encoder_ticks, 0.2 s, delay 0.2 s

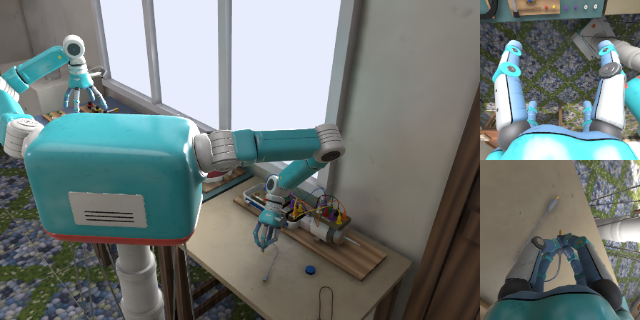R joints 47 85 -102 115 -80 55 139, 137 -412 83, -52 21 -83, 39 92 -2, 2, tips 0 -2 120, 6 0 122, 0 14 120, -13 0 120. L joints 79 62 -41 108 -77 115 -24, 406 259 474, 1 0 -100, 0 -100 0, 126, tips 0 73 123, 73 0 123, 0 -73 123, -73 0 123. Torso joints 569. Base. Camera -930 -368 1046, 86 4 -50, 5 -100 2
2577,3020,883,3352,1133,2672,3628,2,0,-2,120,6,0,122,0,14,120,-13,0,120,2941,2756,1578,3277,1177,3359,1775,126,0,73,123,73,0,123,0,-73,123,-73,0,123,569,0,0,2048

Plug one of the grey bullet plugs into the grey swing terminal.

2623,3029,902,3388,1040,2711,3358,0,0,16,106,-25,0,94,0,-13,101,14,0,100,2940,2756,1578,3277,1176,3359,1775,126,0,73,123,73,0,123,0,-73,123,-73,0,123,569,0,0,2048
